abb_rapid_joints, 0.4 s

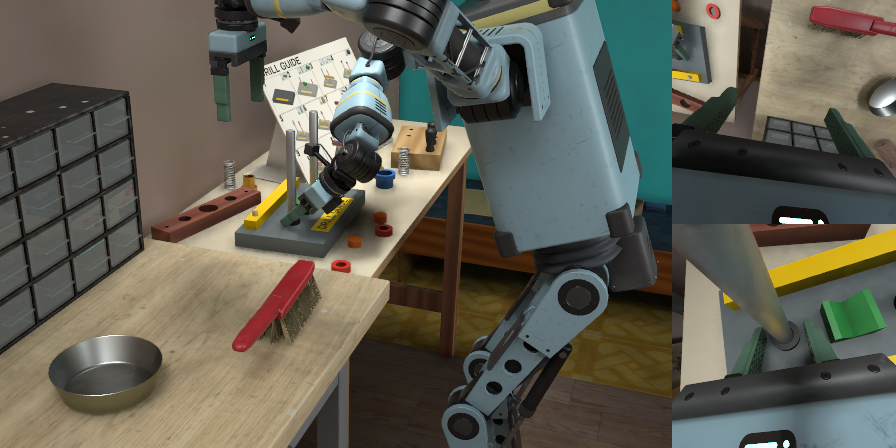R joints 104 -7 -123 93 35 -79 -57, 483 71 51, 72 -1 -69, -1 -100 0, 47. L joints 8 122 23 101 122 -91 22, 408 438 404, 0 0 -100, 0 100 0, 110. Torso joints 455. Base. Camera -208 1657 786, 32 -86 -40, -94 -35 0
T_ROB_R: MoveAbsJ [103.9,-7.0,-122.6,93.0,35.1,-78.9,-57.3], vmax, fine, tool0;
T_ROB_R: g_MoveTo 47.2;
T_ROB_L: MoveAbsJ [8.3,122.2,22.9,101.2,122.4,-91.2,21.7], vmax, fine, tool0;
T_ROB_L: g_MoveTo 110.0;
Set_torso [455.1];
Set_base [0.0,0.0,0.0];

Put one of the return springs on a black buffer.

T_ROB_R: MoveAbsJ [107.6,-6.0,-119.2,100.6,38.1,-84.4,-56.5], vmax, fine, tool0;
